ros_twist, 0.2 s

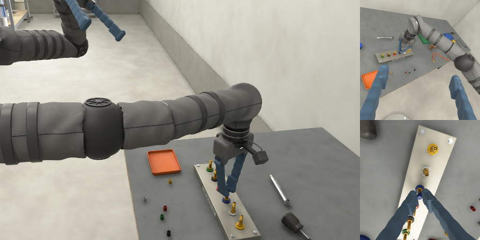R 697 -29 917, 1 1 -100, -84 -54 -1, 9. L 385 178 1274, 56 -64 -53, -53 -76 37, 124. Camera 467 -668 1469, 13 87 -47, 99 -12 5

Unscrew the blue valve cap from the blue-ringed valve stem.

right_twist: {linear: {x: -0.004, y: -0.009, z: 0.005}, angular: {x: 0.00, y: -0.05, z: 2.11}}
right_gripper: {position: 0.006}
left_twist: {linear: {x: 0.000, y: 0.000, z: 0.000}, angular: {x: 0.00, y: 0.00, z: 0.00}}
left_gripper: {position: 0.124}
